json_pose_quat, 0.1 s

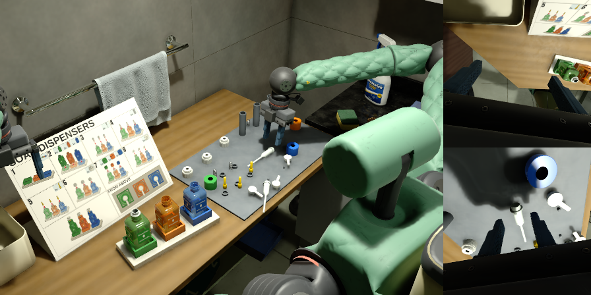R 633 -249 891, -1 16 -99, -100 -10 0, 44. L 597 556 1138, 0 0 -100, 0 -100 0, 110. Camera -268 643 1776, 64 -48 -59, -60 -80 -1
{"right": {"position": [0.633, -0.249, 0.891], "rotation": [0.054, -0.738, 0.670, 0.057], "gripper": 0.044}, "left": {"position": [0.597, 0.556, 1.138], "rotation": [0.000, -1.000, 0.000, 0.001], "gripper": 0.110}}

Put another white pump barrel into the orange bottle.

{"right": {"position": [0.634, -0.253, 0.884], "rotation": [0.067, -0.737, 0.668, 0.074]}, "left": {"rotation": [0.001, -1.000, -0.001, 0.001]}}
